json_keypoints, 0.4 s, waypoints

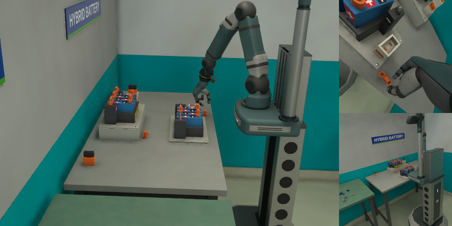R 282 -268 69, -46 -17 -87, 89 -8 -45, 12, tips 15 28 124, 15 66 125, 7 44 75. Base. Camera 431 1874 798, 2 -94 -35, -100 -3 3
{"arm": {"points": [337.4, -247.4, 173.3, 267.8, -266.6, 76.1, 296.4, -269.1, 61.5], "thumb": [14.7, 27.7, 123.9], "index": [14.8, 66.2, 125.4], "middle": [6.6, 43.6, 74.5]}, "base": [0.0, 0.0, 0.000]}

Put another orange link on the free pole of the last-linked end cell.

{"arm": {"points": [338.2, -249.0, 138.9, 268.3, -267.6, 41.7, 296.8, -270.3, 27.1], "thumb": [14.8, 27.6, 123.9], "index": [14.6, 66.0, 125.4], "middle": [6.5, 43.6, 74.7]}}
